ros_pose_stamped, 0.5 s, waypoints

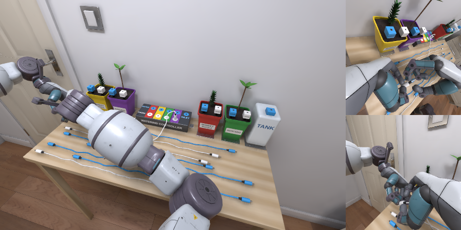R 731 256 132, -1 61 -80, 94 28 20, 13, tips 24 35 133, 26 81 135, 9 54 93. L 725 274 111, -74 -52 -43, -65 41 64, 0, tips 26 -44 133, 28 -70 136, 9 -56 79. Base. Camera 325 -297 578, 74 17 -65, 25 -97 2
right_pose: {position: {x: 0.7315, y: 0.2565, z: 0.1316}, orientation: {x: -0.543, y: -0.777, z: -0.259, w: 0.187}}
right_gripper: {position: 0.0125}
right_thumb: {thumb_x: 0.0242, thumb_y: 0.0347, thumb_z: 0.1330}
right_index: {index_x: 0.0262, index_y: 0.0812, index_z: 0.1352}
right_middle: {middle_x: 0.0085, middle_y: 0.0541, middle_z: 0.0927}
left_pose: {position: {x: 0.7255, y: 0.2743, z: 0.1107}, orientation: {x: 0.543, y: -0.649, z: -0.046, w: 0.532}}
left_gripper: {position: 0.0000}
left_thumb: {thumb_x: 0.0257, thumb_y: -0.0441, thumb_z: 0.1332}
left_index: {index_x: 0.0276, index_y: -0.0702, index_z: 0.1356}
left_middle: {middle_x: 0.0088, middle_y: -0.0558, middle_z: 0.0786}
base: {forward: 0.0000, left: 0.0000, turn_left: 0.000}

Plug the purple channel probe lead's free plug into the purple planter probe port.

right_pose: {position: {x: 0.7313, y: 0.2607, z: 0.1230}, orientation: {x: -0.552, y: -0.761, z: -0.290, w: 0.178}}
right_gripper: {position: 0.0127}
right_thumb: {thumb_x: 0.0243, thumb_y: 0.0345, thumb_z: 0.1331}
right_index: {index_x: 0.0263, index_y: 0.0814, index_z: 0.1348}
right_middle: {middle_x: 0.0085, middle_y: 0.0542, middle_z: 0.0930}
left_pose: {position: {x: 0.7262, y: 0.2748, z: 0.1106}, orientation: {x: 0.543, y: -0.652, z: -0.045, w: 0.527}}
left_gripper: {position: 0.0005}
left_thumb: {thumb_x: 0.0287, thumb_y: -0.0604, thumb_z: 0.1244}
left_index: {index_x: 0.0301, index_y: -0.0545, index_z: 0.1261}
left_middle: {middle_x: 0.0088, middle_y: -0.0559, middle_z: 0.0785}
base: {forward: 0.0000, left: 0.0003, turn_left: 0.000}
